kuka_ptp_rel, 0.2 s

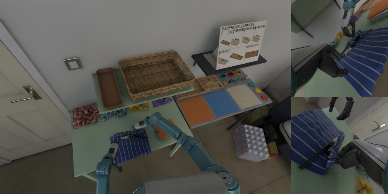R joints 53 12 -47 62 66 -59 -60, 579 -40 29, 17 3 -99, 16 99 6, 0, tips 15 47 121, 21 57 125, 4 52 122. L joints 5 13 -11 120 21 -63 -7, 466 150 60, 21 -13 -97, -89 39 -24, 41, tips 16 -19 124, 21 -74 125, 4 -75 125. Torso joints 279. Base. Camera 156 110 1095, 53 -23 -81, -32 -95 6

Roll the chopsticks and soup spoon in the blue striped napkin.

R: PTP_REL {A1 0.01, A2 0.02, A3 -0.01, A4 0.07, A5 -0.02, A6 -0.02, A7 0.06}
L: PTP_REL {A1 6.97, A2 3.46, A3 -1.86, A4 -6.20, A5 8.35, A6 -2.24, A7 -4.75}
L: GRIP(40.6)
